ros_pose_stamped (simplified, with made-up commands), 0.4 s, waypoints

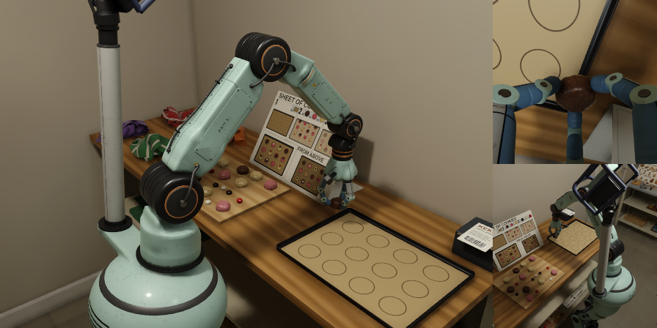R 494 -66 77, -1 0 -100, 21 98 0, 37, tips 0 -26 146, 24 14 146, -23 13 146. Base. Camera -448 -835 797, 55 71 -44, 78 -62 -2
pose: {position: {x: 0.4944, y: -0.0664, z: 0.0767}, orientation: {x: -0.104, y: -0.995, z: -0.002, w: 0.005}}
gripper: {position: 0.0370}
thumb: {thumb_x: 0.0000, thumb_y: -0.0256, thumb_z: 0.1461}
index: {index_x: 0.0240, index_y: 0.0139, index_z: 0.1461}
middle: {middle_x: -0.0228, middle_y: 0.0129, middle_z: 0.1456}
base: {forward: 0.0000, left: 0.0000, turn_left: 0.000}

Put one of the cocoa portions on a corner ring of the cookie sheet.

pose: {position: {x: 0.5113, y: -0.1186, z: 0.0425}, orientation: {x: -0.104, y: -0.995, z: 0.002, w: 0.004}}
gripper: {position: 0.0219}
thumb: {thumb_x: 0.0000, thumb_y: -0.0182, thumb_z: 0.1427}
index: {index_x: 0.0147, index_y: 0.0063, index_z: 0.1421}
middle: {middle_x: -0.0147, middle_y: 0.0085, middle_z: 0.1427}
base: {forward: 0.0000, left: -0.0001, turn_left: 0.000}
